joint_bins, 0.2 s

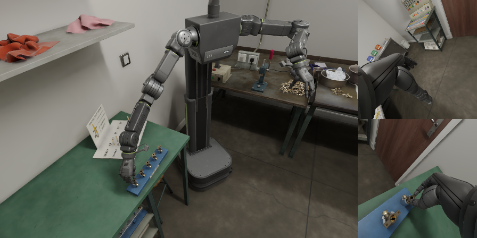R joints 22 48 4 34 51 -37 -12, 448 -683 79, 0 1 -100, 82 -57 -1, 5, tips 13 27 105, 13 51 106, 6 36 62, -9 34 55, -18 33 50. L joints 80 61 -87 118 50 -69 65, 524 220 316, 0 0 -100, -100 0 0, 81, tips 13 10 103, 18 -89 104, 3 -90 105, -11 -90 102, -24 -88 86. Torso joints 930. Base. Camera 1047 -675 880, -71 30 -64, 44 90 -6

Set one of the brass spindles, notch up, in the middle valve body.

118 132 130 145 125 121 141 16 128 128 128 128 128 128 128 128 128 128 128 128 128 128 128 128 128 128 128 128 128 128 255 128 128 128 128 128 128 128 128 128 128 128 128 128 128 128 128 128 128 128
